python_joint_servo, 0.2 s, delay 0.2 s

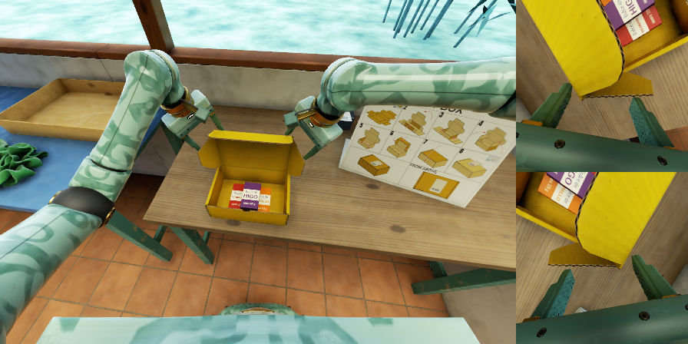R joints 107 37 -105 105 104 -72 -37, 526 -113 220, 28 21 -94, 74 57 35, 76. L joints 56 20 -30 96 103 -138 -49, 554 143 218, 21 -27 -94, -58 74 -34, 76. Torso joints 331. Base. Head 0 52. Camera 144 0 580, 62 0 -79, 0 -100 0
right.servo_j([1.860, 0.644, -1.831, 1.834, 1.812, -1.263, -0.647])
right.gripper.move(0.076)
left.servo_j([0.986, 0.345, -0.516, 1.669, 1.790, -2.405, -0.852])
left.gripper.move(0.076)
torso.move(0.331)
base.move(0.000, 0.000, 0.000)
head.move(0.001, 0.908)

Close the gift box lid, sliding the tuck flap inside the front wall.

right.servo_j([1.865, 0.627, -1.840, 1.832, 1.807, -1.253, -0.633])
left.servo_j([0.988, 0.331, -0.527, 1.667, 1.779, -2.400, -0.843])
